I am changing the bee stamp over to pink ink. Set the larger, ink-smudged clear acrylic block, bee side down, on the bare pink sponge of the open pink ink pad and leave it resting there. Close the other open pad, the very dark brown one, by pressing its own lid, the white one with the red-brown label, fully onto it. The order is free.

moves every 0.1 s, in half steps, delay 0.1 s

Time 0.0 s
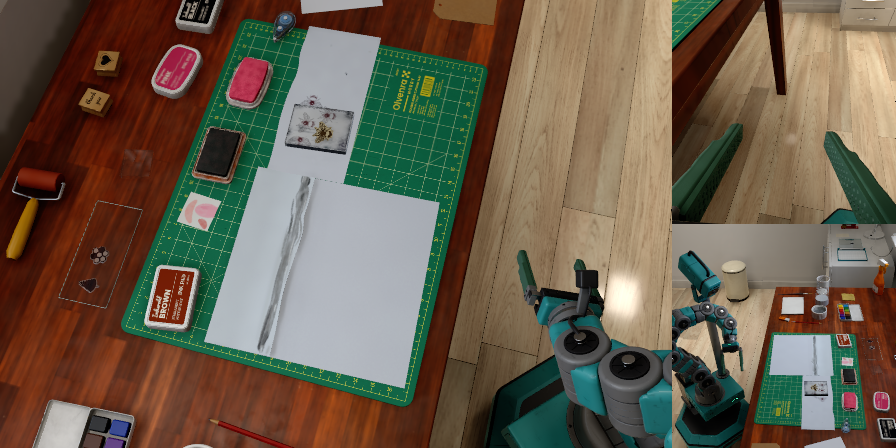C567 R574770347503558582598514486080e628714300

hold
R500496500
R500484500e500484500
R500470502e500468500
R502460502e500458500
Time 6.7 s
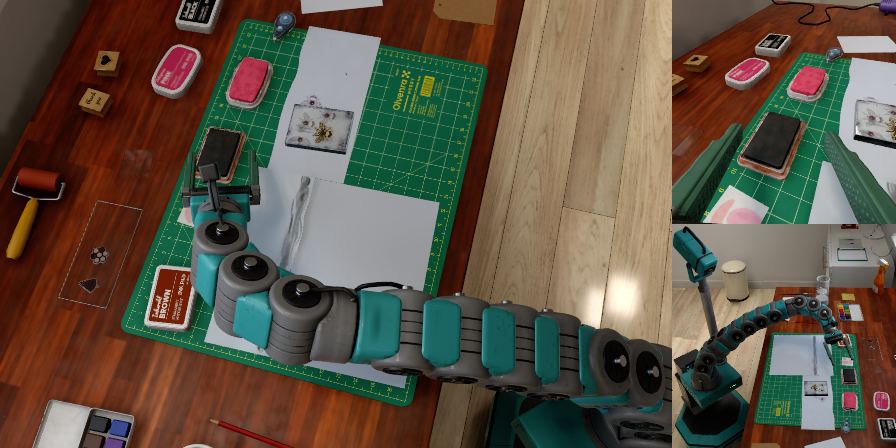C567 R446746384488547588599510509080e513718305

R495510503
R497506504500500498500
R500502502
R502500500
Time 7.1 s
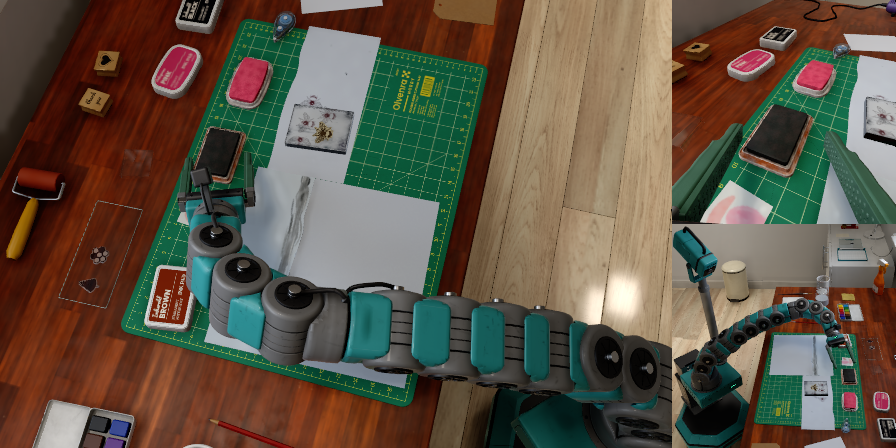C567 R444750384488547588599506510080e511722306

hold
hold
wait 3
R504494499
hold
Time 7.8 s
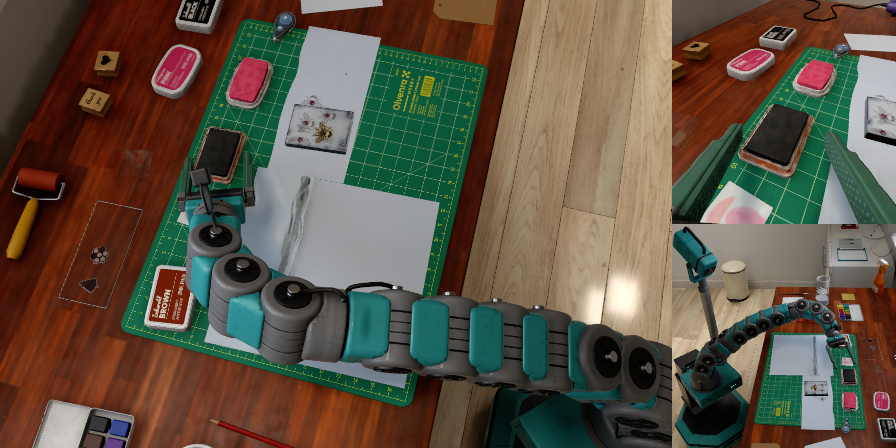C567 R444750385488547588599505510080e511722306

hold
hold
R501504510
R497508522
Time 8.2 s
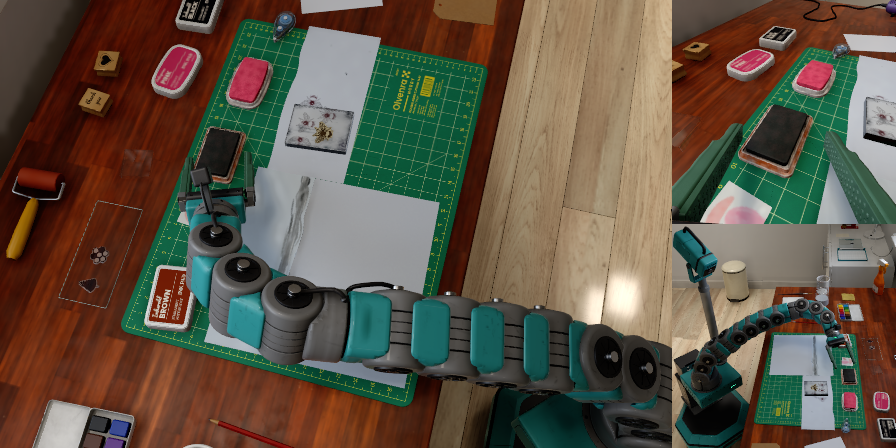C567 R444750385488547588599506510080e511722307

R493514533498498498500
R493516535
R496516530
R497516518
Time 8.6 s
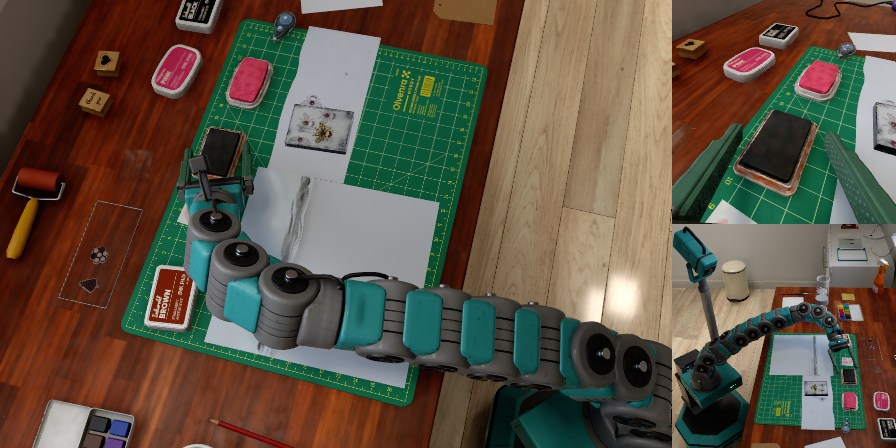C567 R442754392489548587599504511080e508726312

R499514508
R500512502
R502510500
R502510500
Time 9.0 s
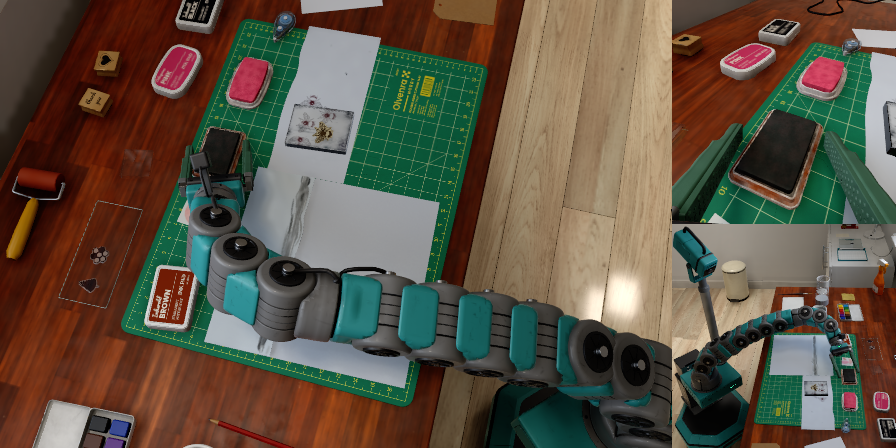C567 R442757394488547587599505511080e508727313

hold
R502500500
hold
hold
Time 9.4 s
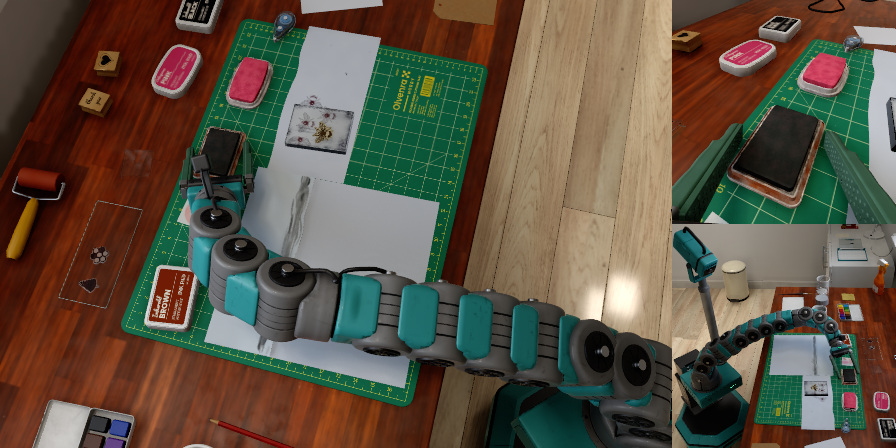C567 R442758394488547587599505511080e508727313

R502498498500500500460
R502498498500500500460
R502498500500500500460
R502498500500500502460
R502498500500500502490
